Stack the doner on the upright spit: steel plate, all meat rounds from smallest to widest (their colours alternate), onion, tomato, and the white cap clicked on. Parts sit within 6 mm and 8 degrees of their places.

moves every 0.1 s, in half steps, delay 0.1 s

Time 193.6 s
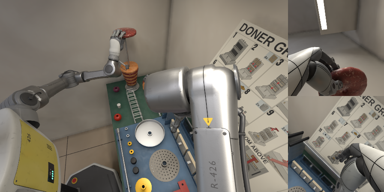C548 R532595309500600500589500546104t509490633i525612635m507613635r489613631e514581218 L466595462527493596498600508013t516465633i527436636m506437635r488437631e368649425

Lt500463483
L496500498503500499500t500463483
L494510499505500498500t500463483
L492516498t500463483
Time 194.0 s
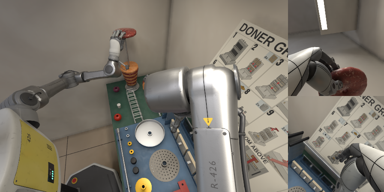C548 R532595309500600500589500546104t509490633i525612635m507613635r489613631e514581218 L466596462527492596498600509013t516465633i527436636m506437635r488437631e368649425

L492518498504500497500t500463483
L494520499t500463483
L496522498504500497500t500463483
L499524497t500463483
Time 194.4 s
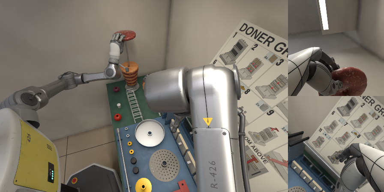C548 R532595309500600500589500546104t509490633i525612635m507613635r489613631e514581218 L464601462527490596500599511013t516465633i527436636m506437635r488437631e366651424

L499526497t500463484
L497536496t500463484
L497554496t500463484
L499574497t500463483e497526485
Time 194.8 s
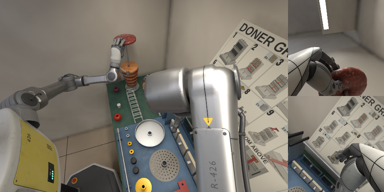C548 R532595309500600500589500546104t509490633i525612635m507613635r489613631e514581218 L464609462526489596500599511013t516465633i527436636m506437635r488437631e365654422

L499590497t500463483e498528483
L499594497500500500500t500463483e500532479
L499596497t500463483i495522490e504534477
L499592497t500463483e507532479
